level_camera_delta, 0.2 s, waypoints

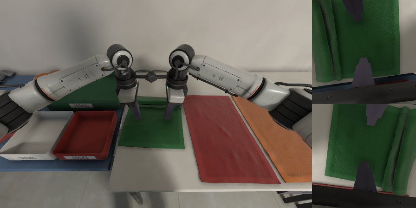R 48 421 338, -10 99 -3, 0 3 100, 0. L -78 421 340, 10 99 -3, 0 -3 -100, 0. Base. Head 0 46. Camera 1286, 0 72 70, 100 0 0

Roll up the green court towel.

R500502464497500500500 L500502463497500500501 E500500
